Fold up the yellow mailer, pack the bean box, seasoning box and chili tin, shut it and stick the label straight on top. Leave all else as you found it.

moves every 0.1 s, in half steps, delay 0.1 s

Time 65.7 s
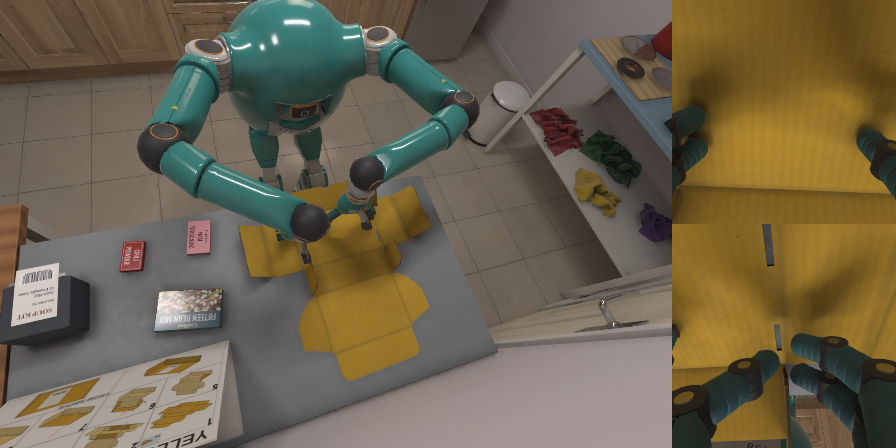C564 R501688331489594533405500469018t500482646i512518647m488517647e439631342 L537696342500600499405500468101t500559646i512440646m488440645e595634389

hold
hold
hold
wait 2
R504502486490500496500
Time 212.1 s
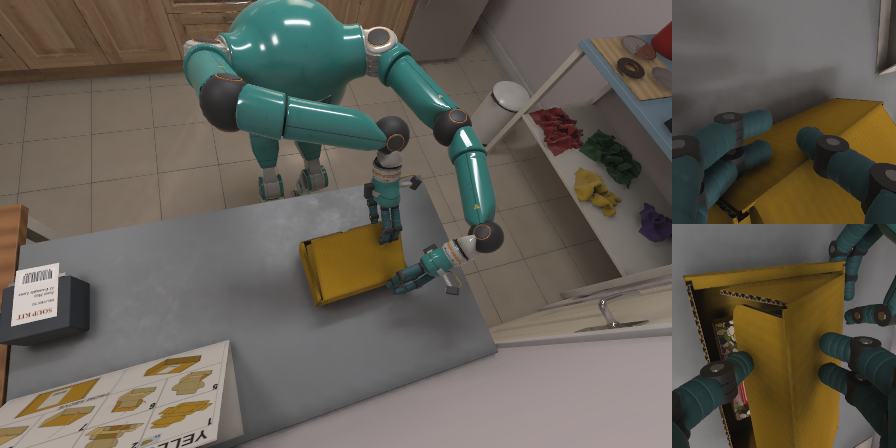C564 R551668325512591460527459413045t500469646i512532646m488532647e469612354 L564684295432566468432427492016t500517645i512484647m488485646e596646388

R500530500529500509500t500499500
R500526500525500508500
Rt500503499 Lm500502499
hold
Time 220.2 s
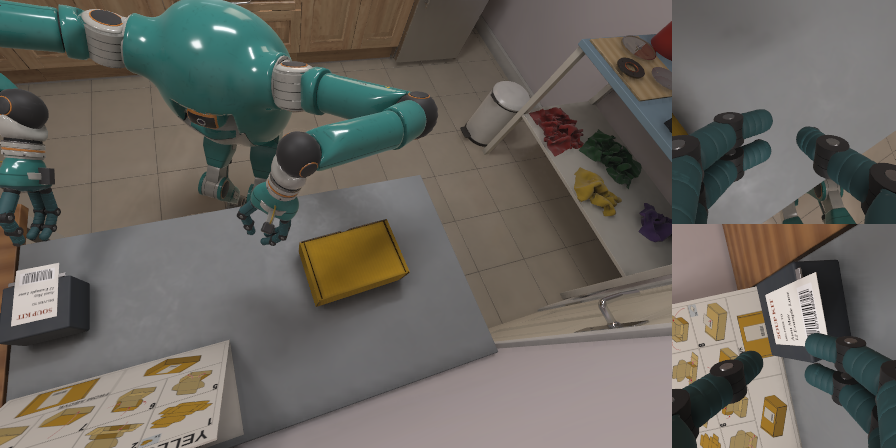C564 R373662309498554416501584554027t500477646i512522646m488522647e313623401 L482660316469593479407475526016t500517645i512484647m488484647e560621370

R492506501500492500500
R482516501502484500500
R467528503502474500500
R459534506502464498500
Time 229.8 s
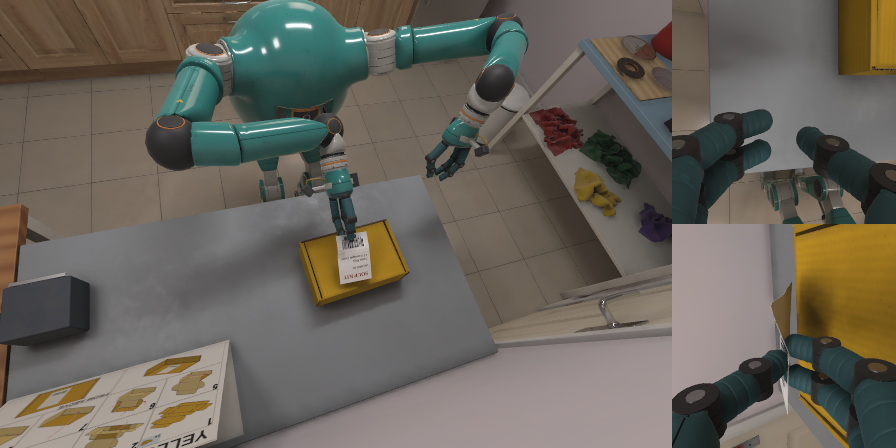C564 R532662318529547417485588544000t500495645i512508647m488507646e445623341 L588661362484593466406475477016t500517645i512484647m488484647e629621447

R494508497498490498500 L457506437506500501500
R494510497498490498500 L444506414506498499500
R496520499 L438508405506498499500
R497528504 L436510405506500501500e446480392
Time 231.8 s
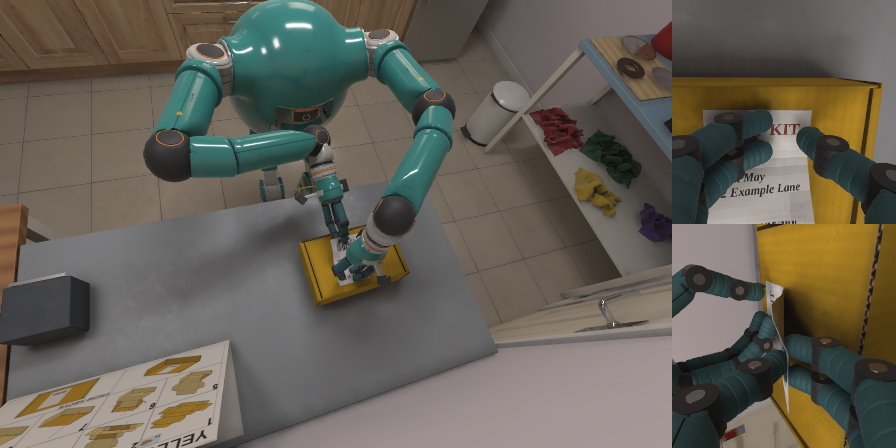C564 R530673321535545418483589542000t500495645i512508646m488507646e443630339 L535677299484597480406479472015t500517645i512484647m488486645e573625378

hold
L498514500m500496502
Lm500496503
Lm500495503
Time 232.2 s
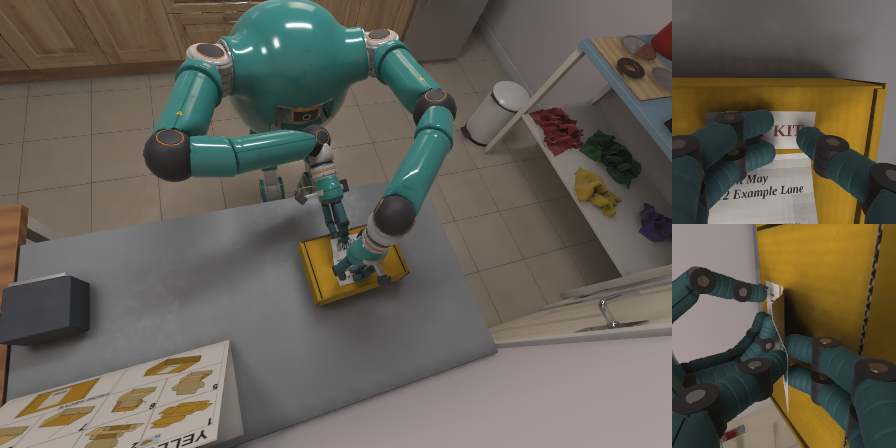C564 R530673321535545418483589542000t500495645i512508646m488507646e443630339 L535678299484597480406479472014t500517645i512485646m488487644e574626378

Rt500507497i500493497m500494498 Li500498501m500494504
Rt500503499i500498499m500498499 Lm500493504
Rt500499500i500501500m500501500 Lm500492504
Rt500498500i500502500m500502500 Li500498501
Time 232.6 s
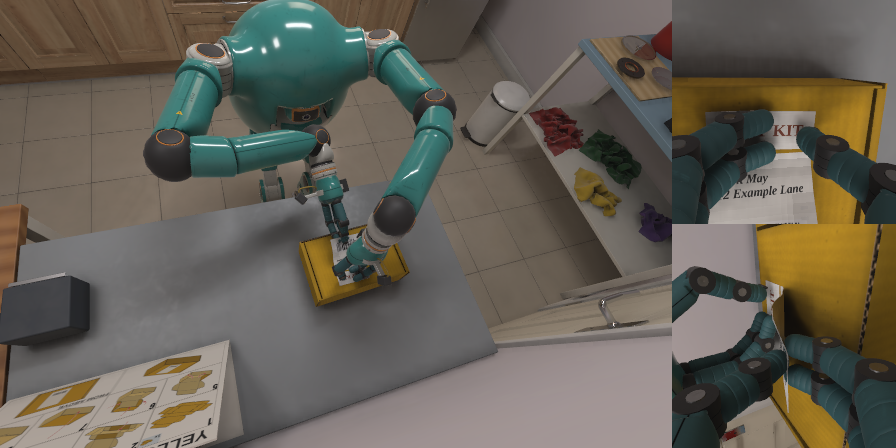C564 R530673321535545418483589542000t500494646i512509647m488508647e443630339 L535677299484597480406479472014t500517645i512485646m488487645e574626378

Rt500496500i500503500m500503500 Lm500491505
Rt500495500i500504500m500505500 Li500497501
Rt500490500i500509500m500510500 Lm500490505
Ri500509500m500510500 Li500498500
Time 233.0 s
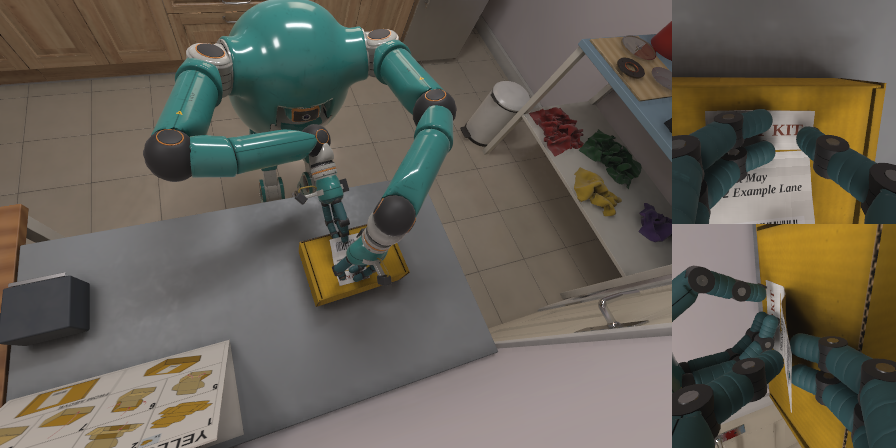C564 R530673321535545418483589542008t500488646i512514647m488513647e443630339 L535677299484597480406479472015t500517645i512484647m488487646e574626378

Ri500508499m500508499 Lm500489505
Rm500505499 Lm500488505
Li500501500
Lm500487505
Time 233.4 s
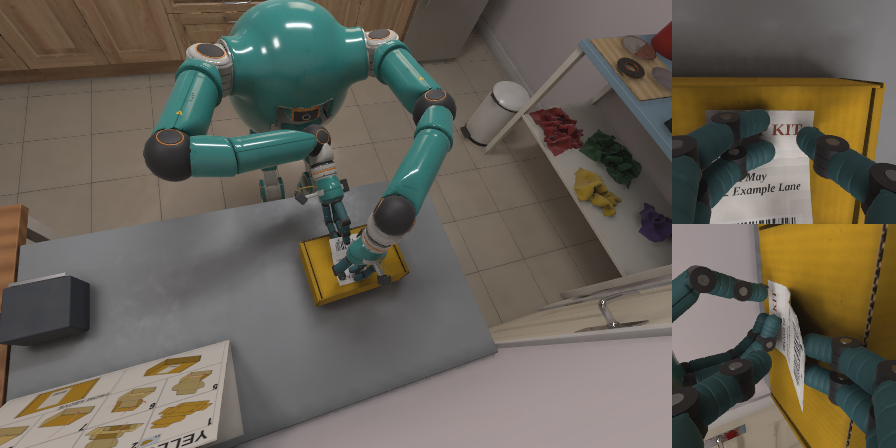C564 R530672321535545418483589542019t500483646i512519646m488519646e443630339 L535677299484597480406479472016t500517645i512482647m488487646e574625378

Ri500503501 L498516500
Rm500502501 Lm500486505
Ri500502501m500501501
Ri500502501 Lm500485504
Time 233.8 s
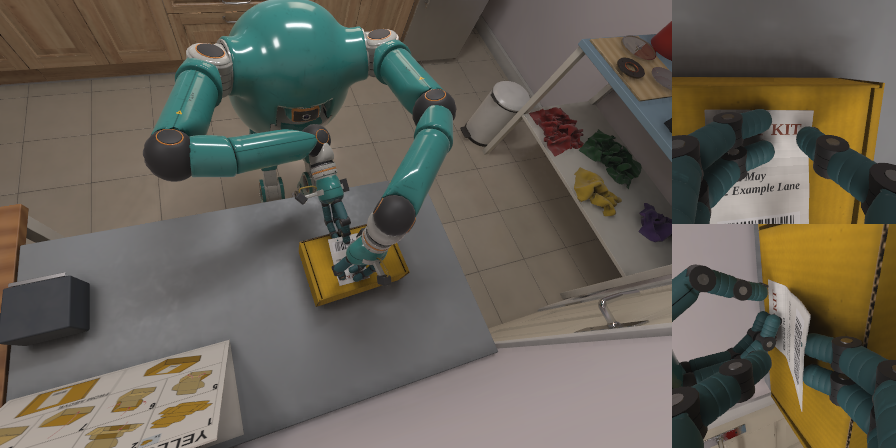C564 R530672321535545418483589542019t500483646i512520646m488520646e443630339 L535677299484597480406479472015t500517645i512484647m488486646e573625378

hold
R497502504i500502501m500500501 Lm500484504
R497500508i500502501
R494500513i500501501m500500501
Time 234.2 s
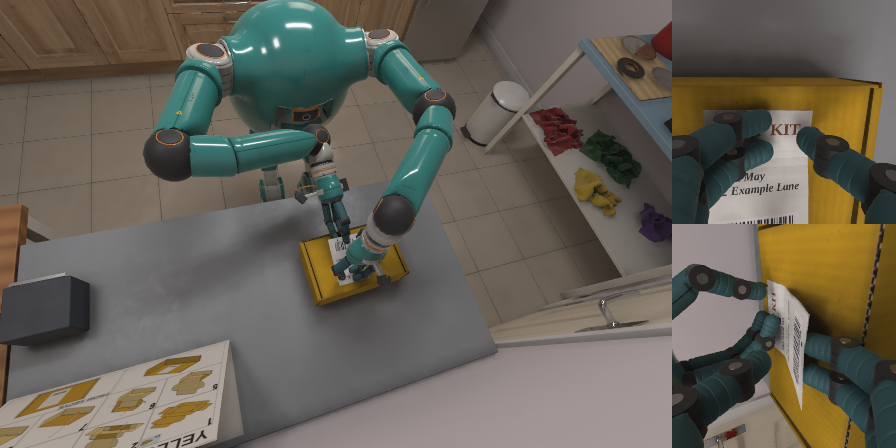C564 R530672322535545418483589542020t500483646i512520648m488519647e443630339 L534677299484597480406479472016t500517645i512484647m488485646e573625378

R493498519 Lm500484505
R492496527i500500499m500499500
R489494533i500499498m500498500e504488503 Lm500483505
R489490533i500498497m500498499e505482505
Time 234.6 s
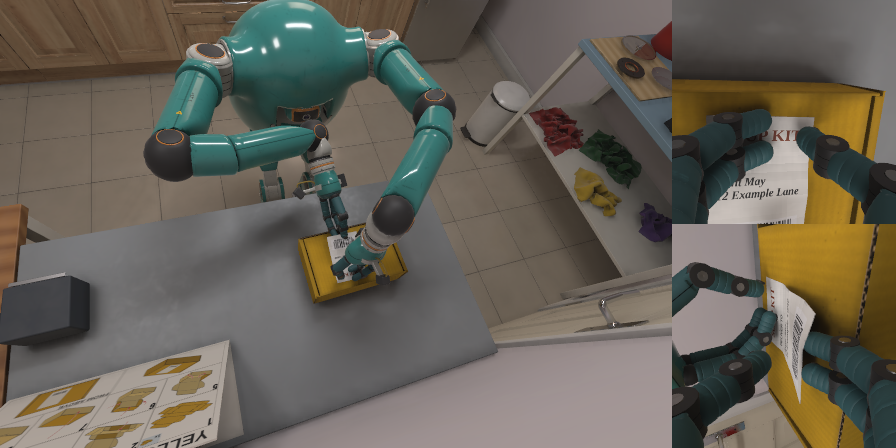C564 R528672326535545418483589542020t500483646i512521649m488519647e443629339 L534677299484597481406479472015t500517645i512484647m488486646e573625378

R491488531
R489486529i500496497 Lm500482506
R490486525i500496497 Lm500481506
R492490515i500496497m500499500
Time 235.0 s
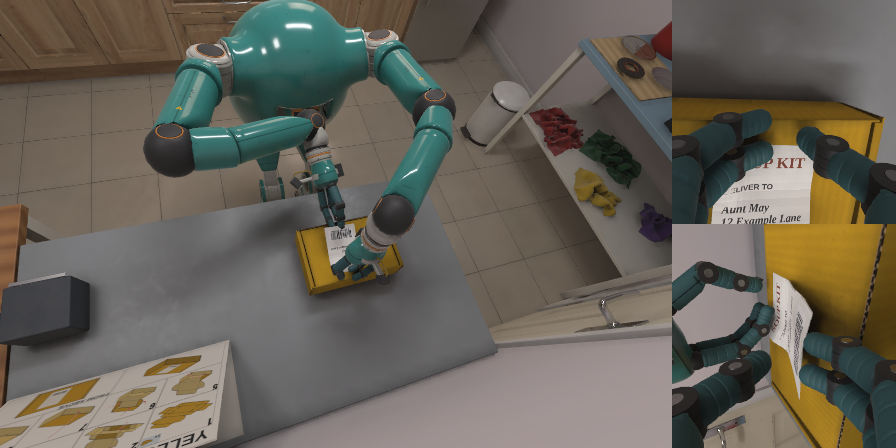C564 R526669331535545418483589542018t500483646i512520647m488518647e444627340 L534677299484597481406479472016t500517645i512484647m488484647e573625378

Ri500497498
Rm500499500
Rm500499500
hold
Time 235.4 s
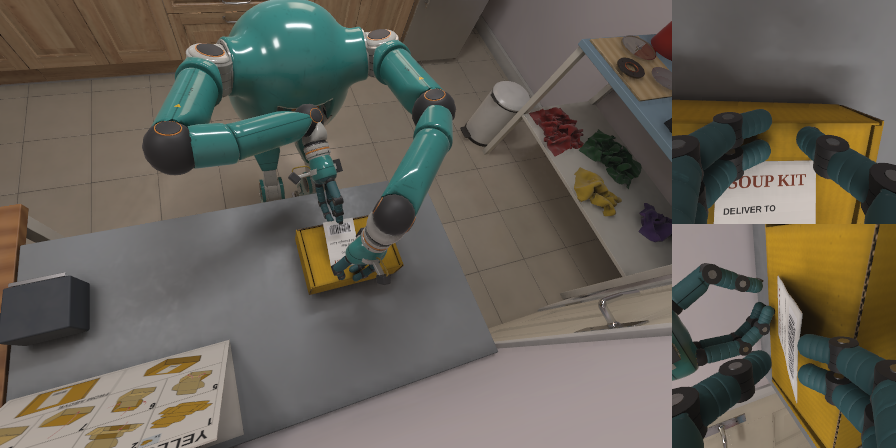C564 R526669332535545418483589542017t500483646i512517645m488517646e444626340 L534677299484597480406479472016t500517645i512484647m488484647e573625378

Ri500500501
R501502496
hold
R501502496i500501501
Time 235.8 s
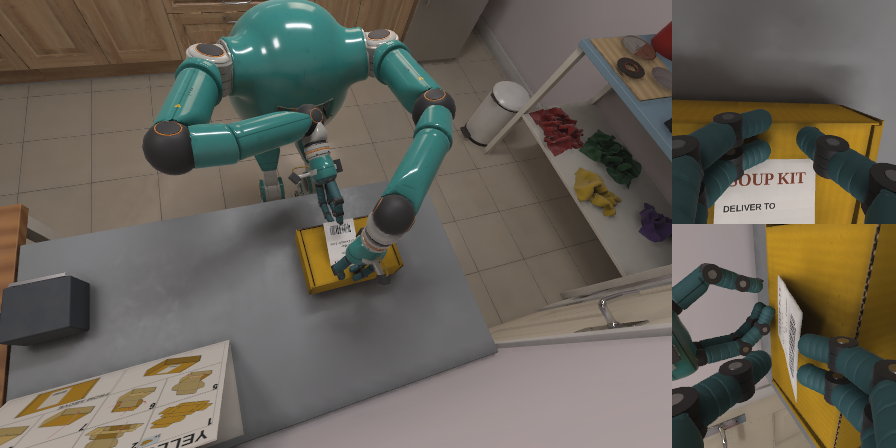C564 R526669332535545418483589542017t500483646i512517646m488516646e444626340 L534677299484597480406479472016t500517645i512484647m488484647e573625378

hold
hold
hold
L502508498
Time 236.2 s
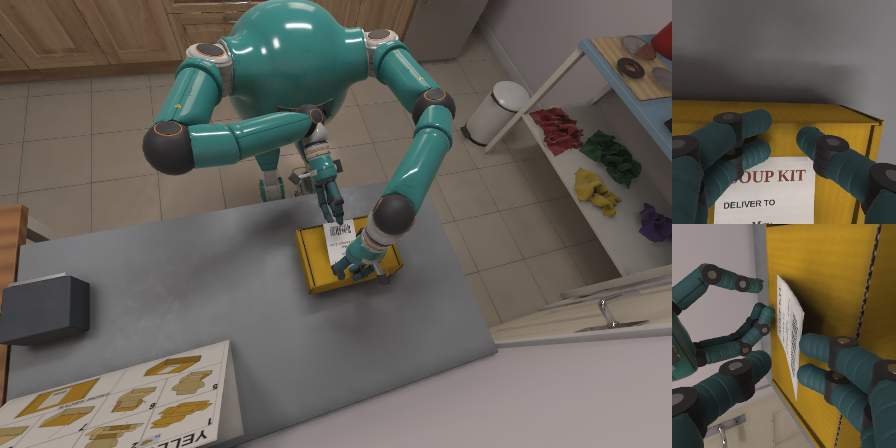C564 R526669331535545418483589542017t500483646i512518647m488516646e444626340 L534677299484597481406479472017t500517645i512484647m488484647e573625378

R501500496 L502496500
R501500494 L501484504e501482506
R503498492 L500474510m500488502
R503500492 L491476521498502500500m500500499
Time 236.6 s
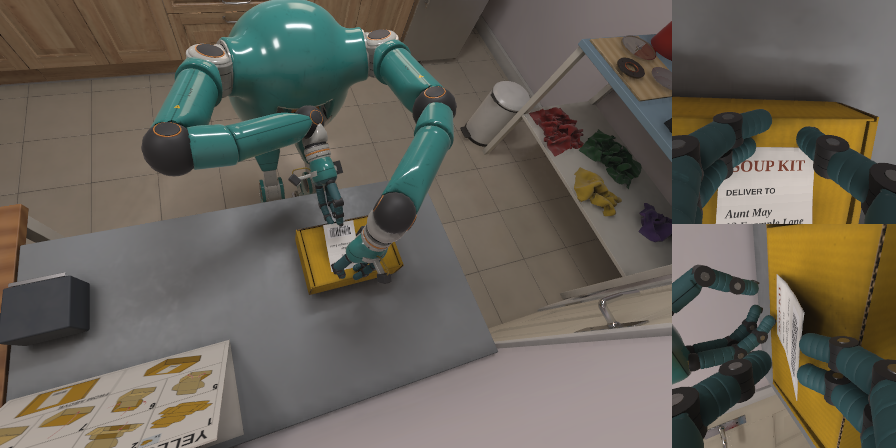C564 R526669330535545418483589542017t500483646i512518647m488516646e443626340 L534672301484597481406479472024t500517645i512484647m488469651e573622379

R501500492 L484486528500506500500m500512497
R502500490 L484492526500508500500m500514496
R504500490 L489494521500506500500m500511497
L494496511
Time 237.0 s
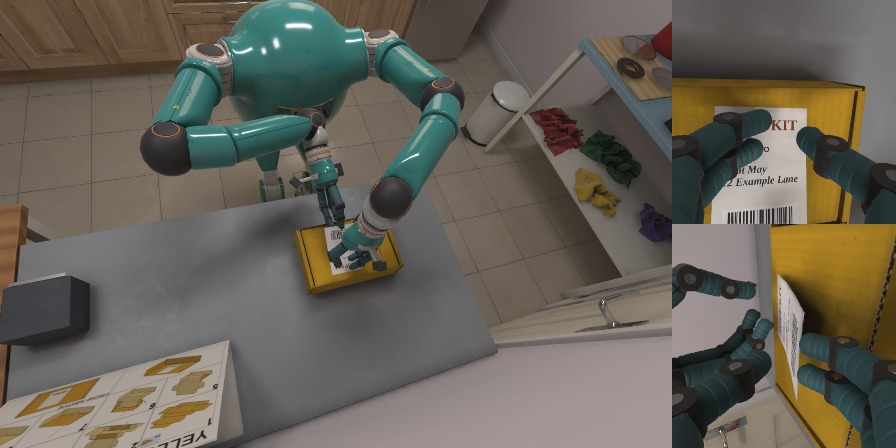C564 R527668328535545418483589542017t500483646i512518647m488516646e442627340 L531671306484597481405479476018t500517646i512484647m488481647e577619381

hold
hold
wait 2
Ri500501500
R500500502 L498502500
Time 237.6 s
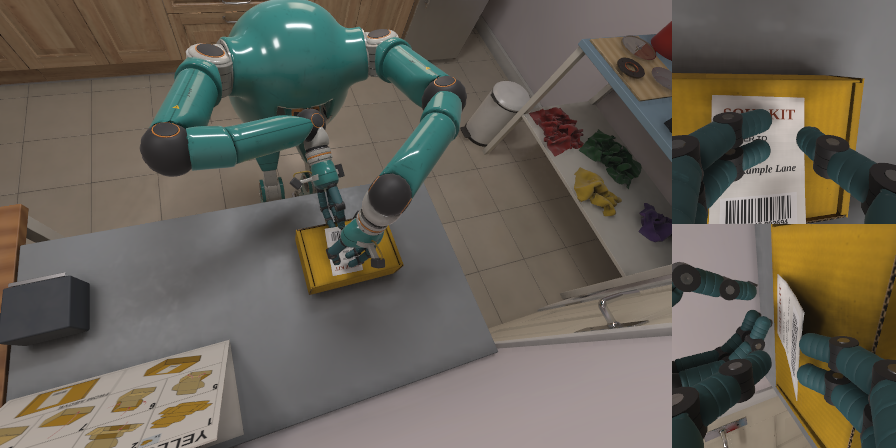C564 R527668328535545418483589542017t500483646i512518647m488516646e442627340 L531671306484597481405479476017t500517646i512484647m488483647e577619382

hold
R500500502 L498502500
hold
hold
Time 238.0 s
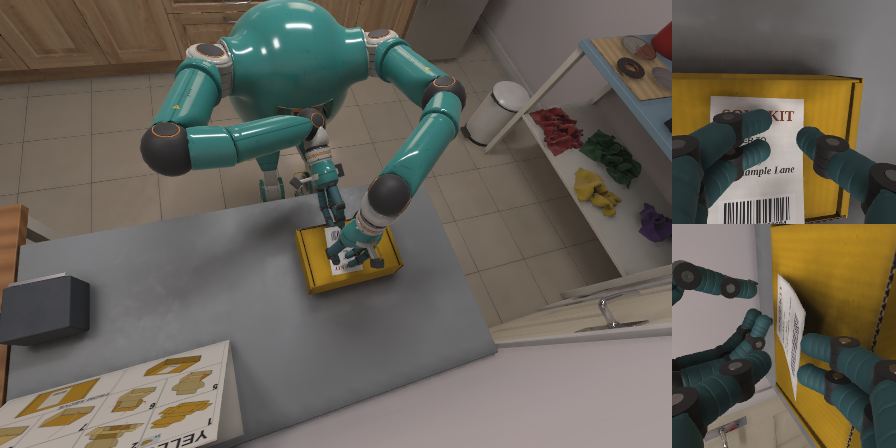C564 R527668329535545418483589542018t500483646i512519647m488516646e443627340 L530671306484597481405479476017t500517646i512484647m488483647e576619381

Ri500499500
R498500500500498500500 L502502500506500501500
R494500499500494500500 L504506499514500504500
R492502497500492500500 L502510498516500504500
R492504497500494500500 L500512500
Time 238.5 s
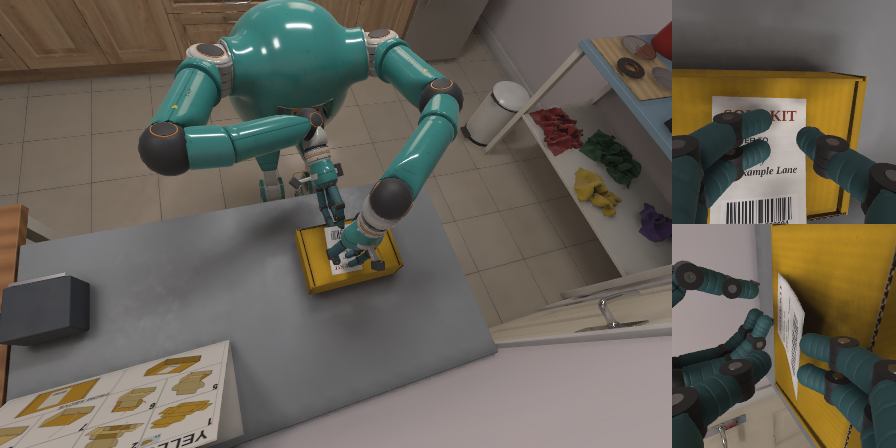C564 R526668329537545419482589541017t500483646i512518647m488516646e439627340 L531672306482597487406479475017t500517646i512484647m488483647e573622380

R494506501500496500500 L500516500
R498508502 L502518500
R500510500 L502520500
R500510500 L500522500
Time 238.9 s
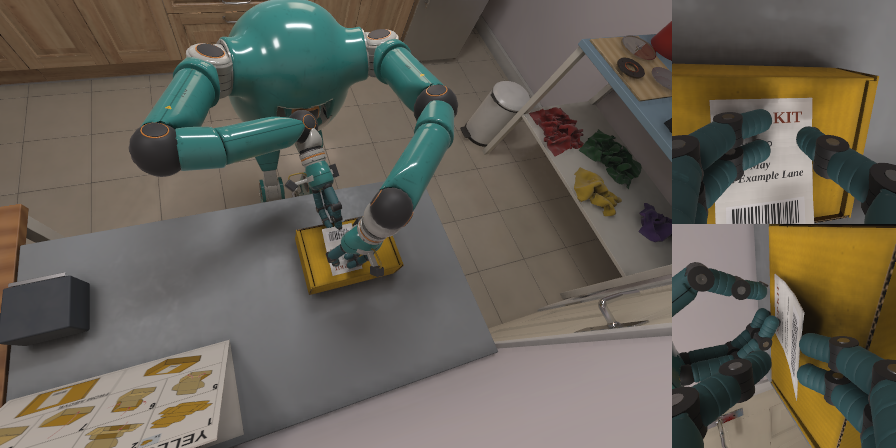C564 R525670328539545420481589541017t500483646i512518647m488516646e438628339 L531675306481598489406479474017t500517646i512484647m488483647e574624379

L500522500
L500522500
R500502500 L498522500
hold
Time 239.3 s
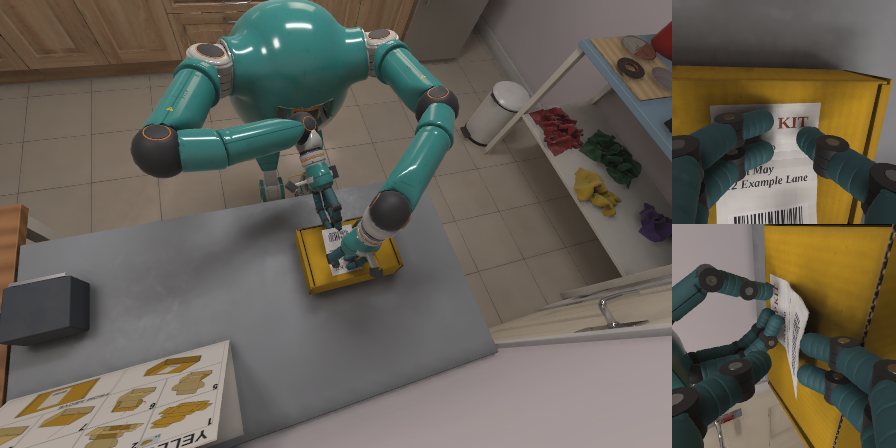C564 R525671329539545420481589541017t500483646i512519647m488516646e438628339 L531678306482598489406479474013t500517646i512486645m488487645e575625379

Lm500496502
Li500496502m500495503
Li500495502m500494503
Lm500493503
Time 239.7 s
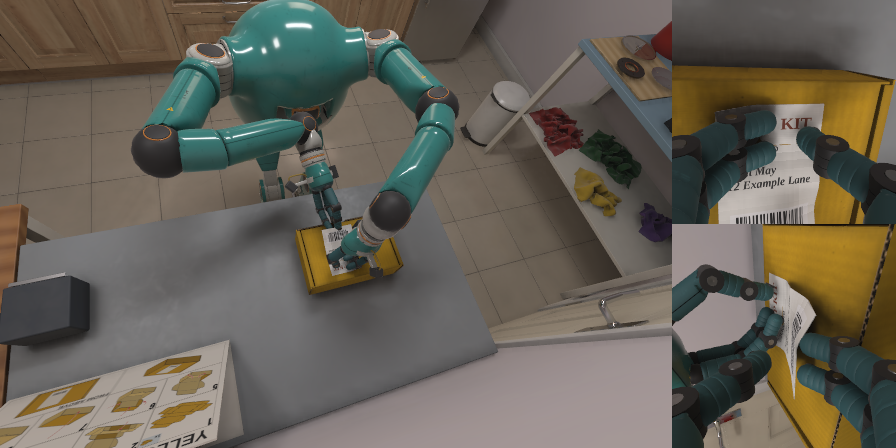C564 R525671329539545420481589541017t500483646i512519647m488516646e438629339 L531678306482598489406479474013t500517645i512487645m488487645e575625379

Li500494503m500493504
Lm500492504
L496520499i500494503m500492504
R499500496 Li500493503m500491504
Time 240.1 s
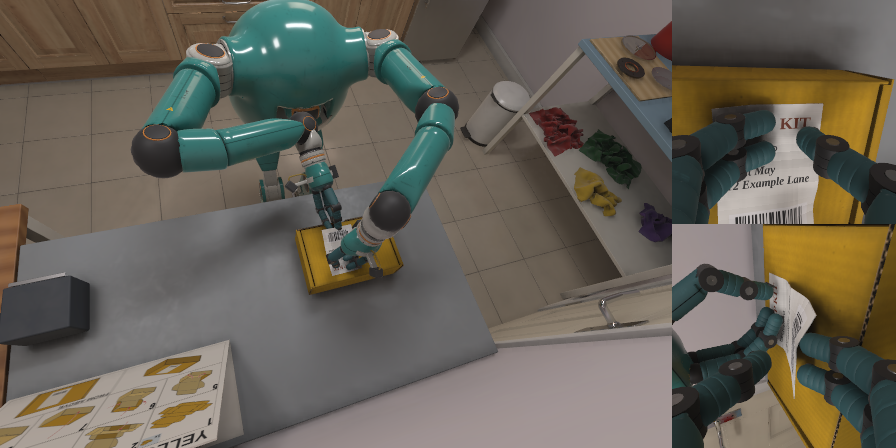C564 R525671329539545420481589541017t500483646i512519647m488516646e438629339 L531678306482598489406479474014t500517645i512486646m488487645e575625379

hold
Lm500490504
Li500492503
Ri500499499 Lm500489504
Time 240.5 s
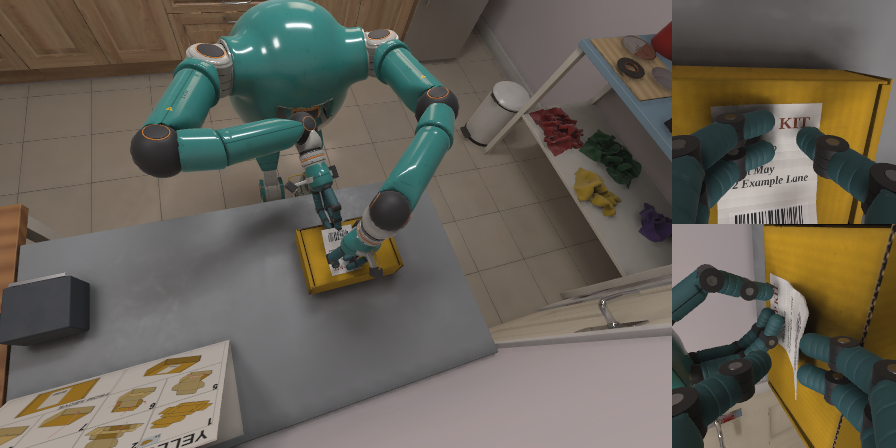C564 R525671329539545420481589541017t500483646i512519647m488516646e438628339 L531678306482598489406479474014t500517645i512486646m488486645e575624379

Lm500489505
R500502500 Li500491504m500488505
R499500504
R497498508 Lm500488504
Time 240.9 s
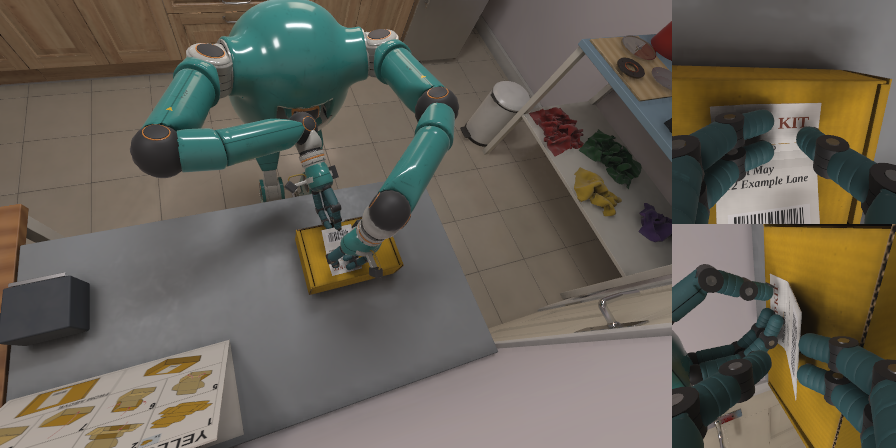C564 R525671329539545420481589541017t500483646i512519647m488516646e438629339 L531677306481598489406479474015t500517645i512485647m488485646e575624379

R496496510 Lm500488504
R498496510i500499500e504488503 Li500491503
R499498508i500498501 Lm500487504
R499498504
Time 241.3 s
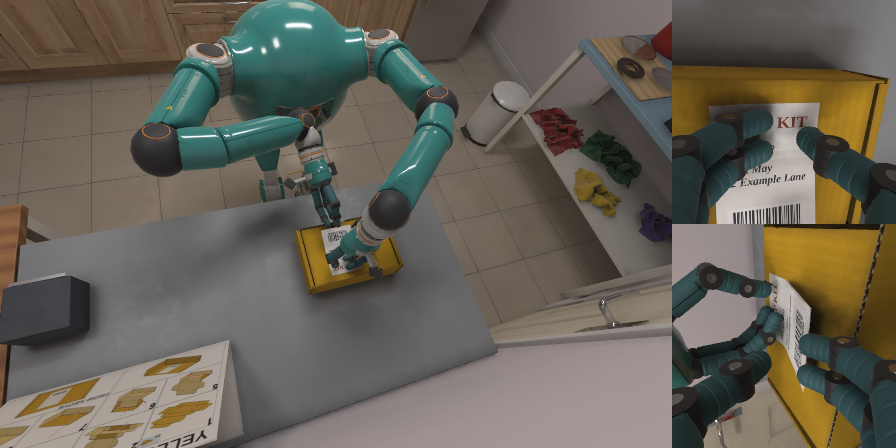C564 R524670331539545420481589541017t500483646i512518646m488516646e439627340 L531677306481598489406479474015t500517645i512485647m488485646e575624379

Ri500498500
hold
Lm500487504
R500502498 Lm500486504
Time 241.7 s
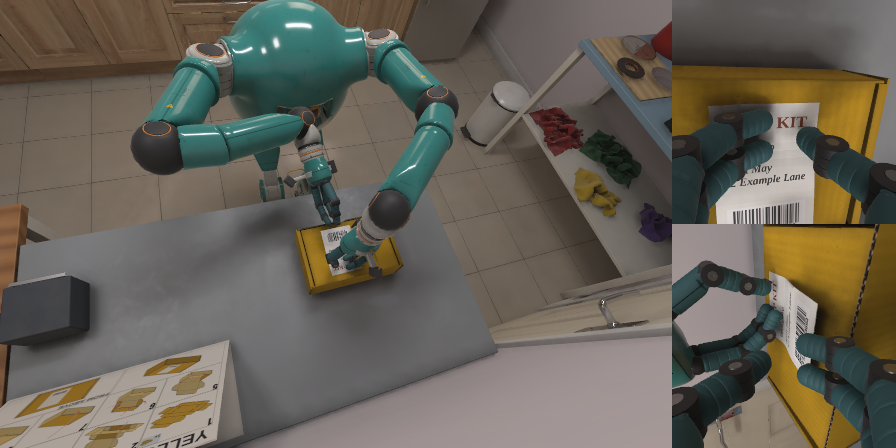C564 R524670331539545420481589541016t500483646i512516647m488516646e439627340 L531677306481598489406479474015t500517645i512484647m488485646e575624379

hold
hold
Li500491502
Lm500486504
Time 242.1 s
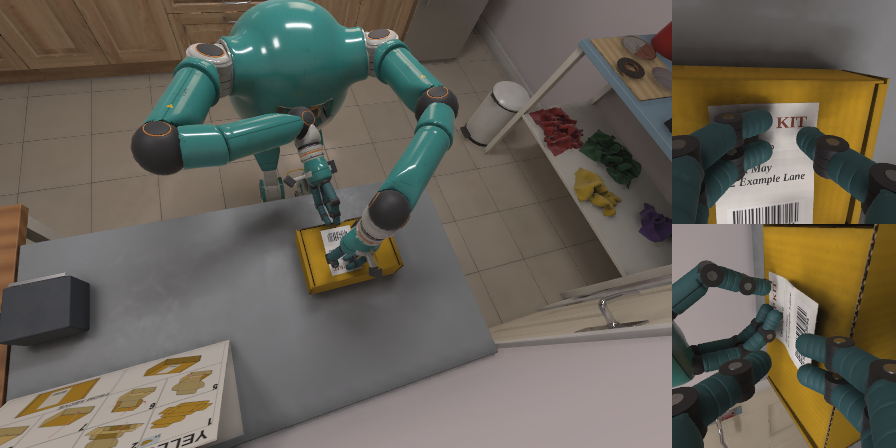C564 R524670331539545420481589541016t500483646i512516647m488516646e439627340 L531677306481598489406479474016t500517645i512484647m488485646e575624379

hold
Lm500486504
hold
R499498496t500492500i500508500m500508500
R491488495t500488500i500512500m500512500
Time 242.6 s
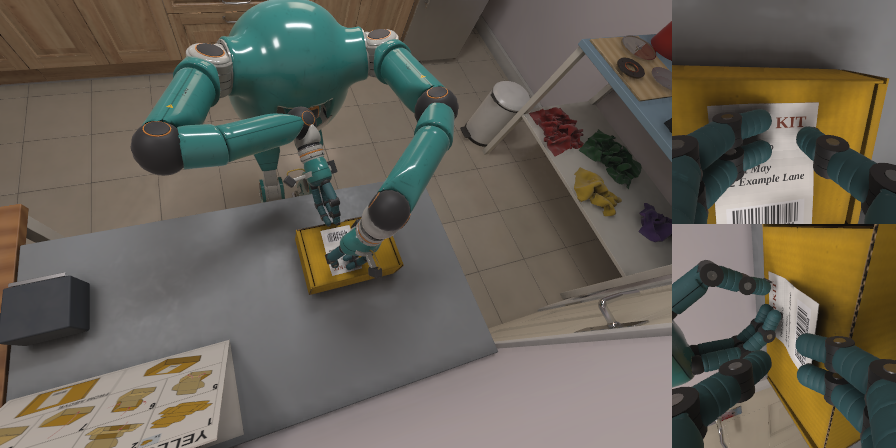C564 R524670331539545420481589541016t500483646i512516647m488516646e438627340 L531677306481598489406479474016t500517645i512484647m488484646e574624379

R475476490501494504500 L502516500m500485505
R456466481501488508500 L502502500
R438462472500482512500 L499492508504500501500
R422466466501476518500e360480557 L496488526508500503500i500496501
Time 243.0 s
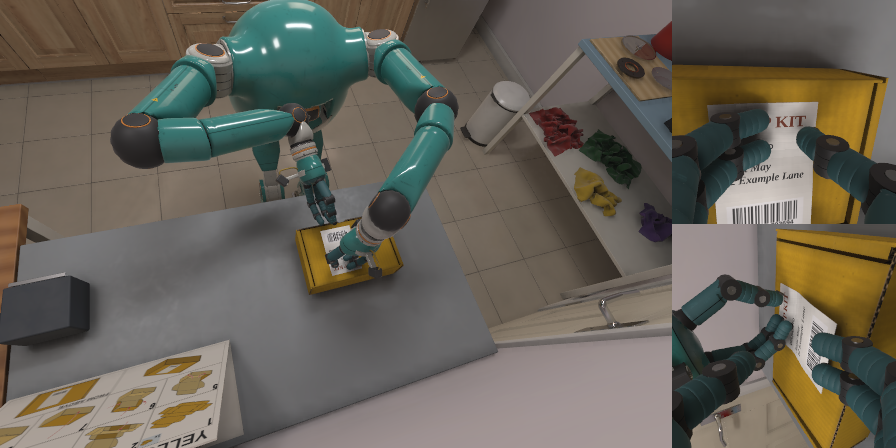C564 R517664328542547422475588540039t500471646i512527647m488528647e421623344 L531676306481598490406479474021t500517645i512478648m488480649e574624379

R415470462502472525500 L492494537510502504500i500505499m500493501
R410474464502468527500 L492504537i500507498m500502499
R408480466502466525500 L494518525i500507498m500510497
R406484467502466525500 L496528512m500512496
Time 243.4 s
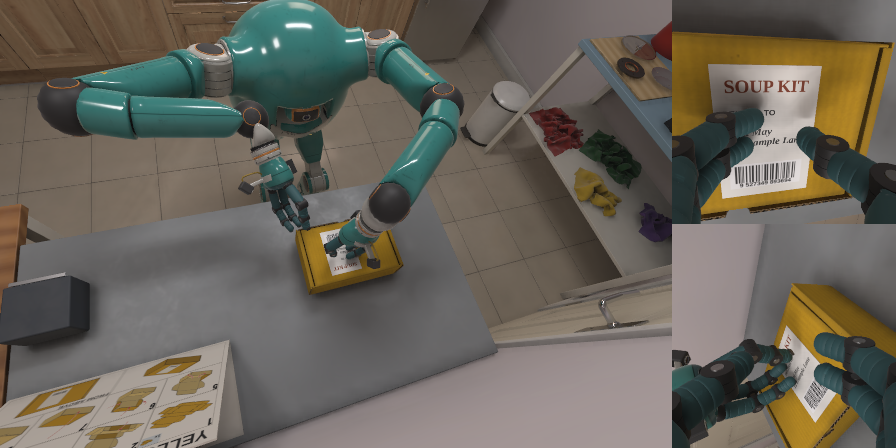C564 R495657319549557435448580531040t500471646i512528647m488528647e391623361 L529676314480598494406479474021t500517646i512482647m488476649e579622381

R410486470502468527500 L497530504m500510497
R415488471502468525500 Lm500505499
R431492475501474520500 L498512498m500502500
R454496485500482514500 L496496497502500500500i500497502
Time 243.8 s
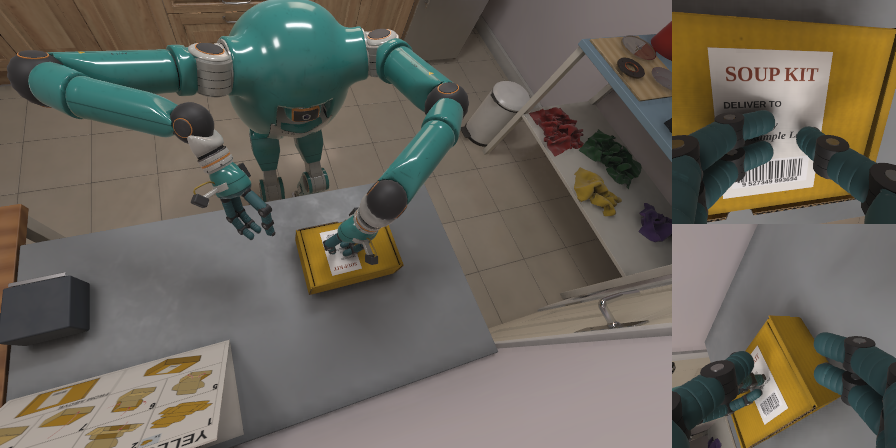C564 R477654313552567446430569518040t500471646i512528647m488528647e379626375 L529678315480598494406479474014t500517645i512486645m488487645e580623381

R477500492501490508500 L493486509i500497503m500499501
R490500496 L492482527m500498501
L492490539i500500501m500498501
L489504543i500501499e524480518
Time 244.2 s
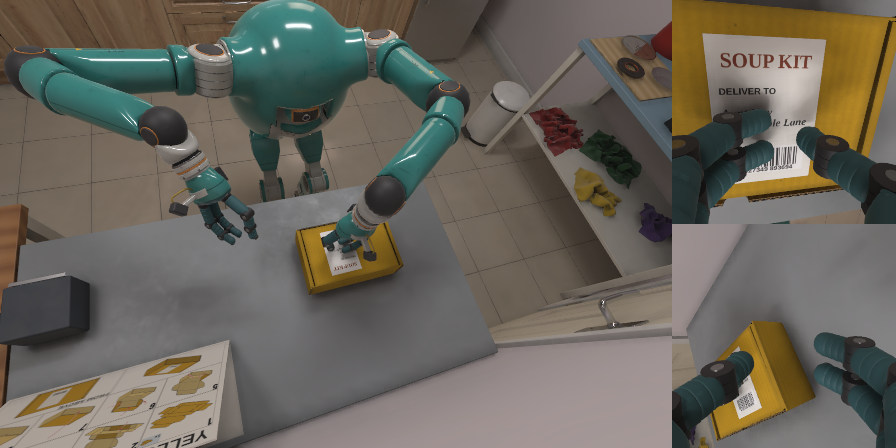C564 R474654312552568449427567515040t500471646i512528647m488528647e378626376 L528675318480598494406479474016t500517645i512483648m488485646e582620383

L491518533e519492511
L496528516e510506502
L499526504
L500520500i500498501
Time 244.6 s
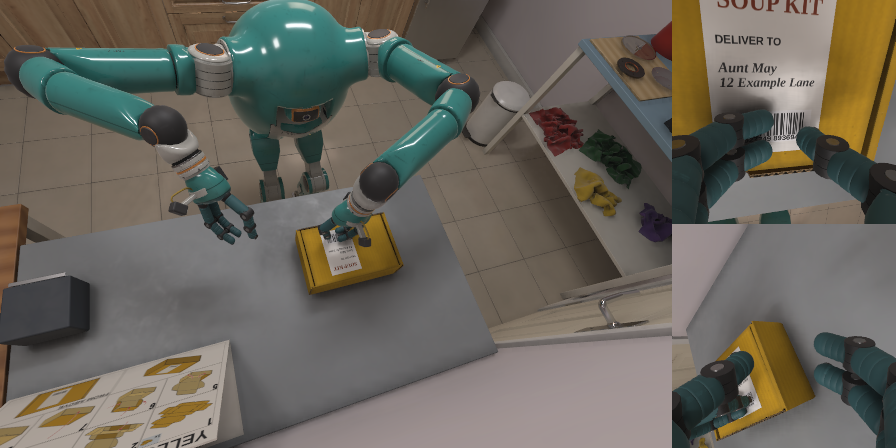C564 R474654313552568449427567515040t500471646i512528647m488528647e378627376 L526678324480598494406479474013t500517645i512487645m488486645e585619385

Li500496502m500497501
Li500495503m500496502
L496516499i500494503m500495502
Lm500495503
Li500493504m500494503
L498510500t500509500i500483504m500484503
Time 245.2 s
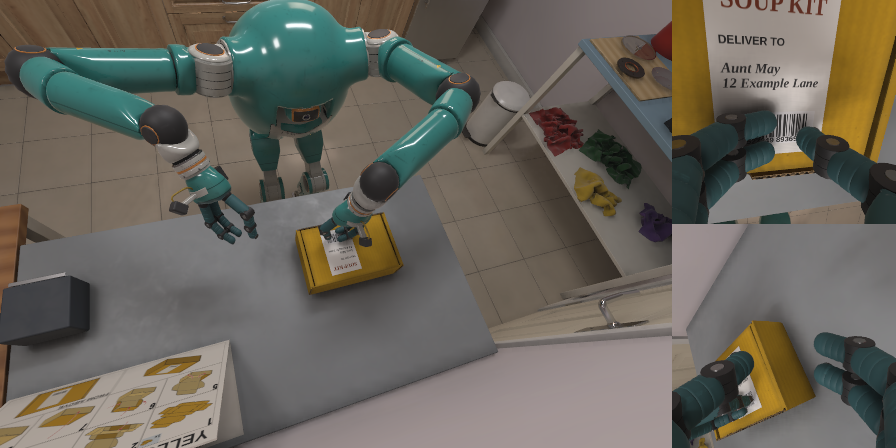C564 R474654313552568449427567515040t500471646i512528647m488528647e378627376 L526678324480598494406479473014t500517645i512487645m488486645e585619385

L498500500t500512500i500477503m500478502
L508484503500500500500i500475502m500477501
L527464510498500500500i500478501m500481501
L546452519494500499500i500491500m500496500
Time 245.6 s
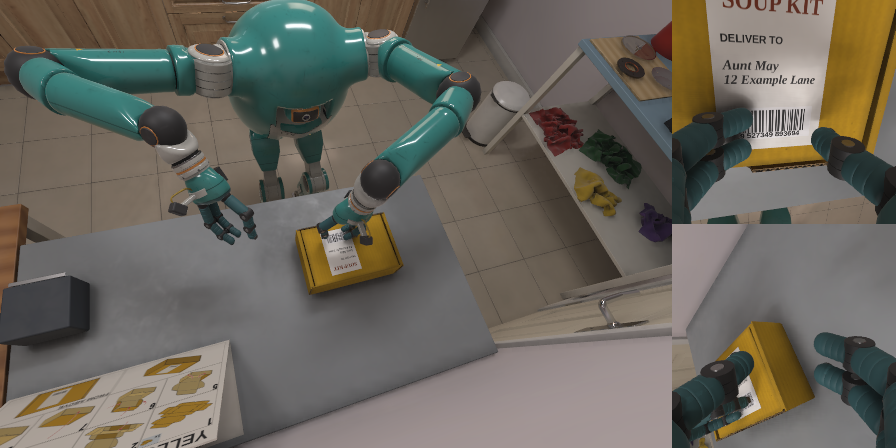C564 R474654312552569449427567515040t500471646i512528647m488528647e378627376 L530673325480598492406479474049t500529646i512462648m488463647e587617387

L564456528492500499500i500505499m500506499
L578466534490500500500i500510499m500509499
L586470536488500500500e575484564
L590472536488500498500e570488570
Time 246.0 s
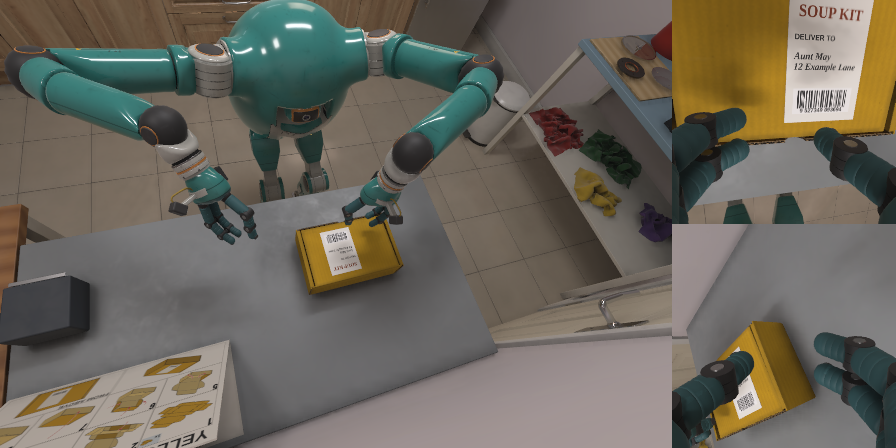C564 R474654312552568449427567515040t500471646i512528647m488528647e378626376 L545666332480597485406477475042t500529645i512470647m488471646e602613399

L587472538490502498500e566496571
L587476540490502498500e562502572
L587476542490500498500i500501500e559504578
L586484544492500499500e554510579
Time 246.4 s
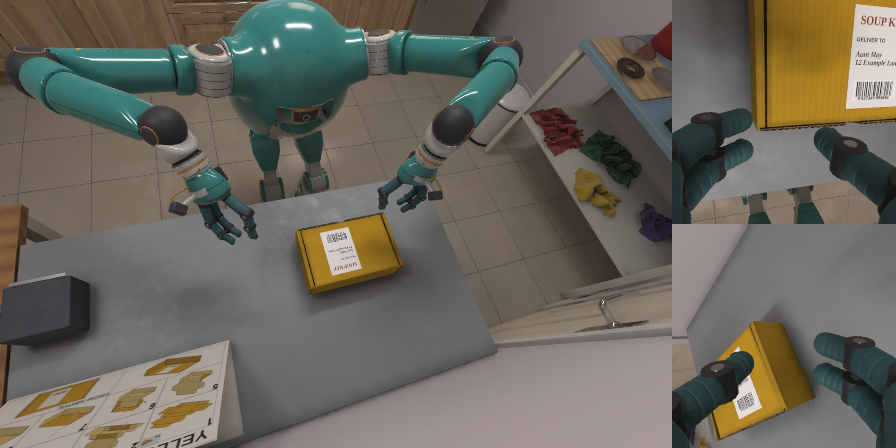C564 R474654312552568449427567515040t500471646i512528647m488528647e378626376 L564660341481595477405476478041t500529645i512471647m488472646e616613416

L586488546492500499500
L584490547492500499500
L578492546492500499500
L561494536494500499500
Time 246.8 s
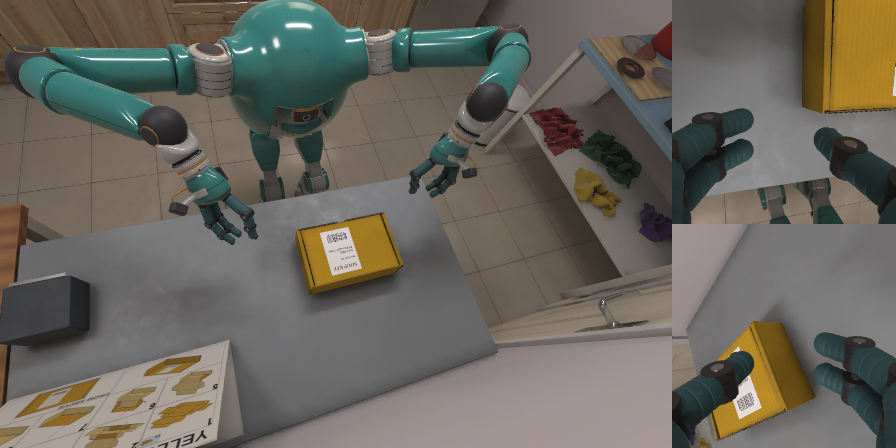C564 R474654312552568449427567515040t500471646i512528647m488528647e378626376 L582658352482594470405475480040t500529645i512472647m488472646e626617434

L541496523
L521498511
L507500505500500500500
hold
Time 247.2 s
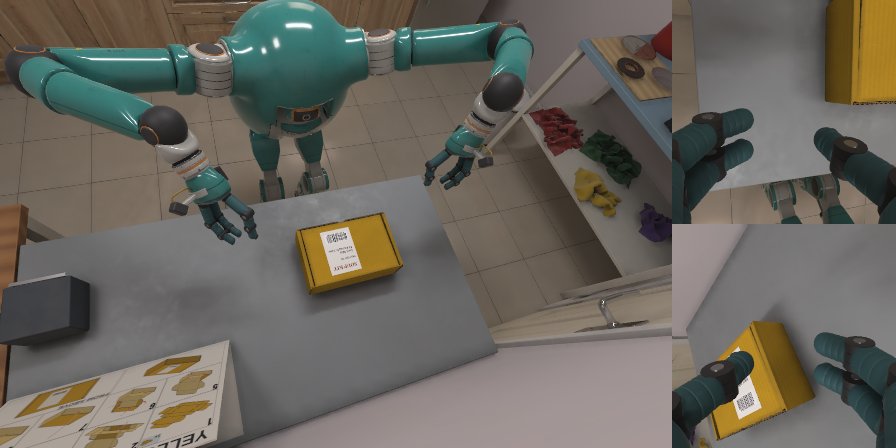C564 R474654312552568449427567515040t500471646i512528647m488528647e378626376 L588657355482593469405475480040t500529645i512472647m488472646e628619440

hold
hold
hold
hold
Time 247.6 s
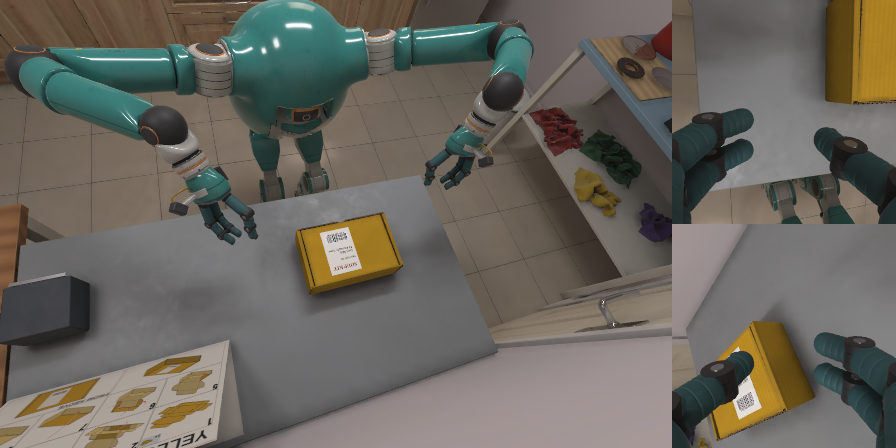C564 R474654312552569449427567515040t500471646i512528647m488528647e378626376 L588657355482593469405475480040t500529645i512472647m488472646e628619440

hold
hold
hold
hold
